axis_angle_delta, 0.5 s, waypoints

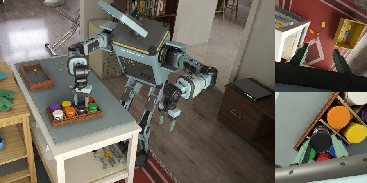R 634 -56 99, 0 1 -100, 31 -95 -1, 52. L 549 434 117, 0 0 -100, 32 95 -1, 62. Base. Camera 1720 802 1072, -76 -36 -53, -48 87 9

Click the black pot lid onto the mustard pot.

right position: -0.1 0.0 -1.8; rotation: -0.33 -0.73 -0.59 0.3; gripper: 4.2
left position: 0.0 0.0 0.0; rotation: -0.51 -0.48 -0.71 0.5
base: 0.0 0.0 0.0
